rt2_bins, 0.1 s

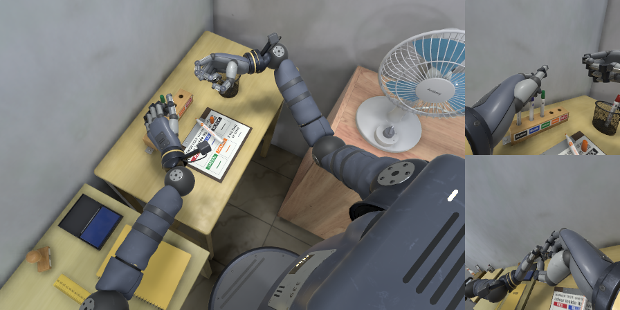R 578 -218 239, -19 97 -17, 96 22 19, 14, tips 17 26 106, 17 68 108, 7 43 74, -10 40 66, -21 39 60. L 618 -131 148, 47 -70 -54, -84 -15 -53, 0, tips 64 -96 80, 22 -68 99, 5 -71 104, -12 -66 99, -30 -59 85. Base. Camera 192 112 869, 28 -34 -90, -72 -70 4

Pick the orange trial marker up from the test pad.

0 125 129 127 119 120 136 215 128 128 128 128 128 128 128 128 128 128 128 128 128 128 128 128 133 126 128 128 128 255 128 128 128 128 128 128 128 128 128 128 128 128 128 128 128 128 128 128
